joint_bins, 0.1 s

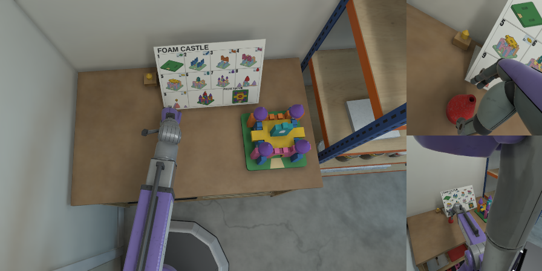R joints 33 80 69 14 -44 -7, 626 -306 892, 8 15 -98, 87 -49 0, 65, tips 15 7 122, 24 87 123, 6 87 123, -8 32 78, -18 32 70. Torso joints 680. Base. Camera 212 -282 2004, 25 -12 -96, -44 -90 0

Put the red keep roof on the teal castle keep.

128 126 129 128 130 127 179 128 127 128 128 129 128 128 129 128 128 128 128 128 128 128 128 128 128 128
